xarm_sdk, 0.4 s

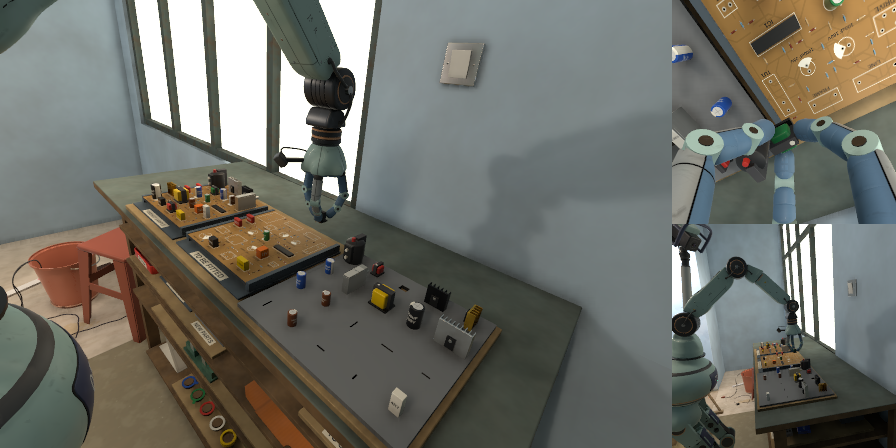R 531 44 922, 0 -1 -100, 87 49 0, 21, tips 0 -18 146, 16 9 146, -17 10 146. Base. Camera 64 -404 1197, 69 59 -42, 68 -73 9
arm.set_servo_cartesian([531.2, 43.8, 921.6, -179.8, 0.4, 119.4])
arm.set_gripper_position(124)
arm.move_thumb(0.0, -17.7, 146.5)
arm.move_index(15.7, 8.9, 146.4)
arm.move_middle(-16.6, 10.0, 146.4)
base.move(0.0, 0.0, 0.0)

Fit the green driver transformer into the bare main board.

arm.set_servo_cartesian([510.8, 156.0, 890.3, -179.9, 0.0, 119.4])
arm.set_gripper_position(36)
arm.move_thumb(0.0, -13.7, 144.7)
arm.move_index(12.5, 6.9, 144.4)
arm.move_middle(-11.8, 6.3, 144.4)
base.move(-0.2, -0.1, 0.0)
